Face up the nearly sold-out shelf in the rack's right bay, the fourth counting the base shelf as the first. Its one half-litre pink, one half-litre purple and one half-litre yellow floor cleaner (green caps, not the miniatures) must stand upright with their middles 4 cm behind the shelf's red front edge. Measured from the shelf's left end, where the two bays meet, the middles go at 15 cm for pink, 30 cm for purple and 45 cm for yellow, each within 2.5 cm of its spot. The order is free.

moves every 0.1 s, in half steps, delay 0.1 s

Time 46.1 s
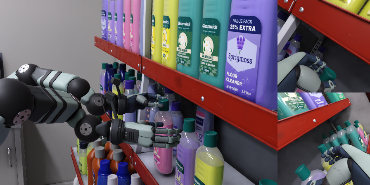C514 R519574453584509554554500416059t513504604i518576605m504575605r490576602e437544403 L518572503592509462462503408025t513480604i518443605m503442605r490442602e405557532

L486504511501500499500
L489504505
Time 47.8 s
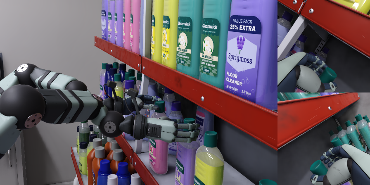C514 R533574462584509554554500416040t513515604i518567605m504569605r490569602e440549413 L515574506592509462462504408038t513487604i518436606m503436605r490435602e404558534

R499500499t500499500i500495500m500496500r500495500 Lt500501500i500499500m500498500r499498500
Ri500495500m500495500 Lt500503500i500497500m500496500r499497500
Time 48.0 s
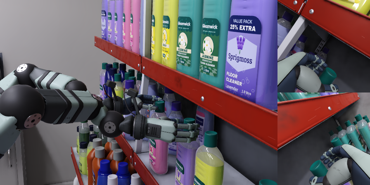C514 R533574462584509554554500416043t513512604i518567605m504568605r490568602e440549413 L515574506592509462462504408043t513489604i518432606m503433605r490431602e404558534

Rt500499500i500495500m500495500r500495500 Lt499508500i500492500m500491500r500492500
Ri500494500m500495500r500495500 Lt500508500i500492500m500492500r500492500
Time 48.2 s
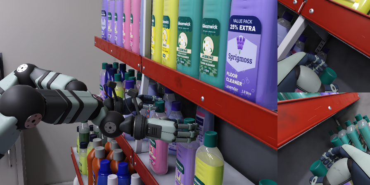C514 R533574462584509554554500416038t513513604i518563605m504564605r490565602e440549413 L516574506592509462462504408046t513490604i518431606m503431605r489430602e404558534

Ri500494500m500495500r499500500 L496498499r500496500
Ri500494500m500495500 Lt500503500
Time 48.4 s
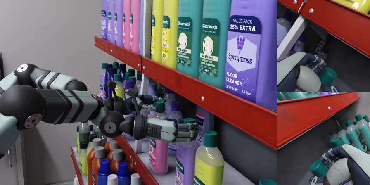C514 R533574462584509554554500416036t513512604i518559606m504562605r490562602e440549413 L516574506592509462462504408057t513495604i518426606m503426605r489424602e404558534

Ri500494500m500495500
Ri500499500m500495500r500501500
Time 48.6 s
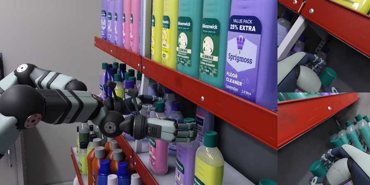C514 R533574462584509554554500416034t513512604i518557606m504559605r489564602e440549413 L515574506592509462462504408059t513497604i518425606m503425605r489424602e404558534

Rm500495500
Rm500495500
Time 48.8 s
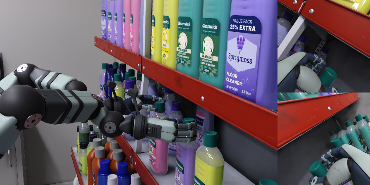C514 R533574462584509554554500416031t513512604i518556606m504556605r489564602e440549413 L515574506592509462462504408060t513497604i518425606m503425605r489424602e404558534

Rt500508500i500494499m500498499r500499500
Rt501518497i499488497m500497498r500498500
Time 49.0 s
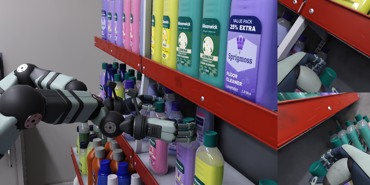C514 R533574462584509554554500416030t513512604i518556606m504554606r489564602e440549413 L515574506592509462462504408060t513497604i518425606m503425605r489424602e404558534

Rt502527493i499484494m500494496r500497500
Rt502527492i499483494m500492496r500496499 L494498500
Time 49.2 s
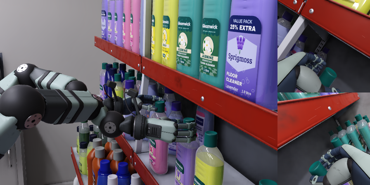C514 R533574462584509554554500416026t513515604i517554606m504555605r489563602e440549413 L515574506592509462462504408060t513497604i518425606m503425605r489424602e404558534

R497494497t502528491i499481493m500490496r500496499 L483498503
R497488497 L467498507
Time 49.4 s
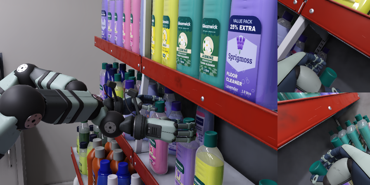C514 R533574462584509554554500416025t513516604i517554605m503554605r489562602e440549413 L515574506592509462462504408060t513497604i518425606m503425605r489424602e404558534

R496482499i500481493 L436498512
R494480497t504527492r500498500 L411498514
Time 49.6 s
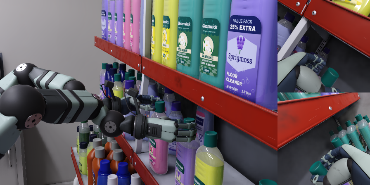C514 R533574462584509554554500416025t511516604i516554605m503554605r489560601e440549413 L513574506592509462462504408060t513497604i518425606m503425605r489424602e402557536

R493482498 L404496513
L415496507
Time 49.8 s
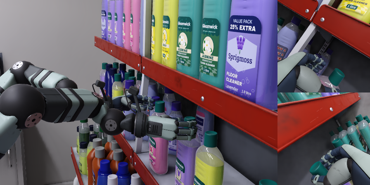C514 R533572462584509554554500416025t511516604i517554606m503554605r489560601e439549412 L504575508592509462462504408060t513497604i518425606m503425605r489424602e397556540

R496492499 L442498503
Rt505528491r500497500 L466500500
